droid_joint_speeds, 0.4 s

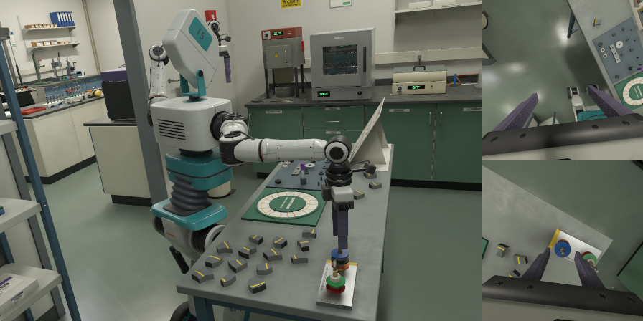R joints 86 140 -86 72 -88 92 -19, -81 -741 941, 0 0 -100, -75 -66 0, 62. L joints 157 24 -137 67 -35 107 -154, 437 243 1277, 0 0 -100, 0 -100 0, 128. Torso joints 347. Base. Camera -918 -1236 1519, 66 67 -32, 69 -72 -10

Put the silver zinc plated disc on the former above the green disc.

[-0.12, 0.00, 0.26, 0.52, 0.10, 0.16, 0.54, 0.52, 0.00, 0.00, 0.00, 0.00, 0.00, 0.00, 0.00, 0.00, 0.000, 0.000, 0.000, 0.000]
